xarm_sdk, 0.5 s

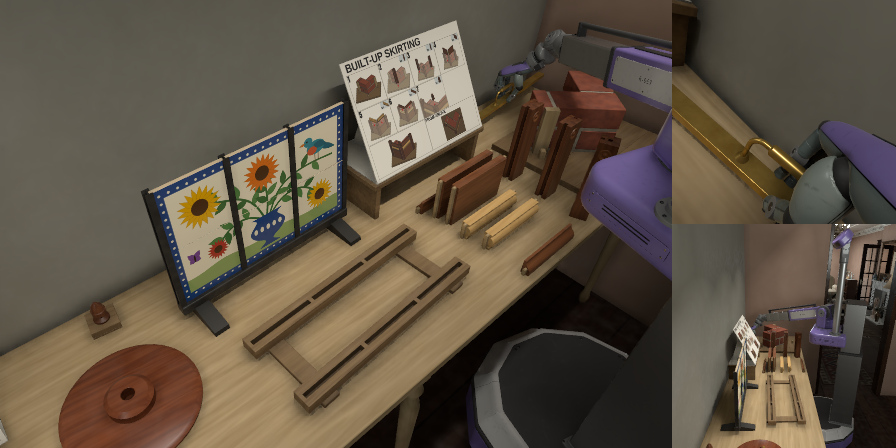R 790 -159 70, -6 10 -99, 86 51 0, 18, tips 17 30 122, 20 64 123, 4 62 123, -12 59 119, -28 59 108. Base. Camera -403 978 904, 68 -30 -68, -40 -92 0
arm.set_servo_cartesian([790.1, -159.0, 69.7, -179.9, -6.8, 120.9])
arm.set_gripper_position(165)
arm.move_thumb(17.3, 29.8, 121.7)
arm.move_index(19.7, 64.0, 122.9)
arm.move_middle(3.8, 61.8, 123.3)
arm.move_ring(-12.5, 59.4, 118.7)
arm.move_little(-28.0, 59.3, 107.7)
base.move(0.0, 0.0, 0.0)

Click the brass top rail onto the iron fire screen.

arm.set_servo_cartesian([757.1, -171.1, 194.0, -181.1, -8.0, 127.9])
arm.set_gripper_position(29)
arm.move_thumb(21.2, 72.8, 95.7)
arm.move_index(19.9, 35.8, 112.7)
arm.move_middle(4.9, 46.7, 116.2)
arm.move_ring(-11.7, 54.2, 117.3)
arm.move_little(-27.9, 59.7, 107.7)
